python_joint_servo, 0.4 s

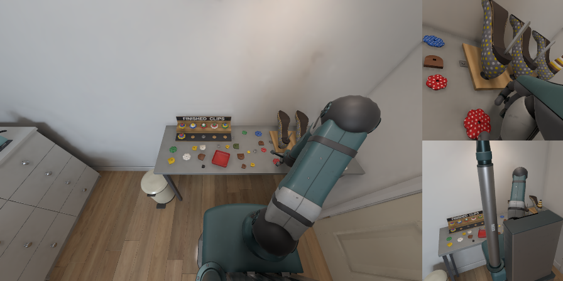R joints 35 40 129 -27 14, 458 -251 32, 11 10 -99, 69 -72 0, 34, tips 16 13 110, 16 80 110, 7 44 74. Torso joints 657. Base. Camera 15 174 802, 61 1 -79, 1 -100 0
arm.servo_j([0.610, 0.698, 2.255, -0.474, 0.242])
arm.gripper.move(0.034)
arm.move_thumb(0.016, 0.013, 0.110)
arm.move_index(0.016, 0.080, 0.110)
arm.move_middle(0.007, 0.044, 0.074)
torso.move(0.657)
base.move(0.000, 0.000, 0.000)

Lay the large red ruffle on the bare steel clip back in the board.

arm.servo_j([0.598, 0.784, 2.221, -0.525, 0.242])
arm.move_thumb(0.016, 0.013, 0.109)
arm.move_index(0.015, 0.081, 0.111)
